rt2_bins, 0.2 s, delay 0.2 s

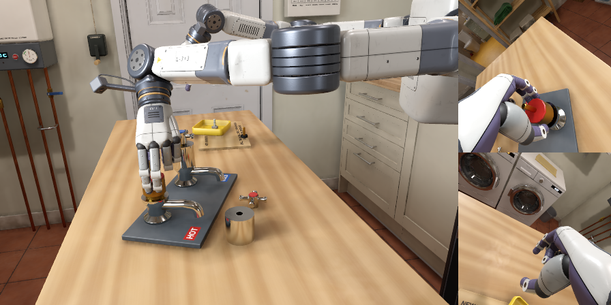R 760 -75 183, 3 3 -100, 98 21 3, 30, tips 15 15 124, 15 78 125, 6 44 74, -10 40 66, -21 39 60. L 631 390 94, 0 0 -100, 40 -92 0, 45, tips 16 -17 124, 24 -76 125, 6 -76 125, -10 -40 66, -22 -39 60. Base. Camera 340 941 368, 24 -91 -35, -97 -24 -4

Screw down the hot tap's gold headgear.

0 128 128 128 128 128 128 174 128 128 128 128 128 128 128 128 128 128 128 128 128 128 128 128 128 128 128 128 128 136 128 128 128 128 128 128 128 128 128 128 128 128 128 128 128 128 128 128
